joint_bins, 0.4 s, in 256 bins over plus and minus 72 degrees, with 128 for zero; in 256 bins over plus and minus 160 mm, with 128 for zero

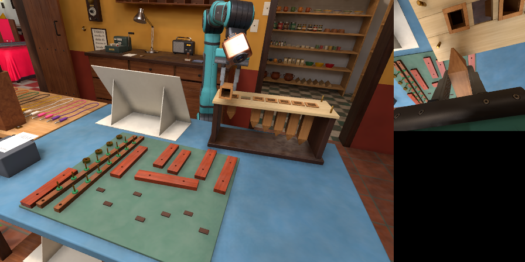R joints -6 -8 100 -4 78 19, 612 42 1041, 18 -5 -98, 22 98 -1, 33. Base. Camera 1351 -55 1248, -88 -1 -47, -3 100 4

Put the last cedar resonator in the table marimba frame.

112 119 137 125 128 142 64 128 128 128
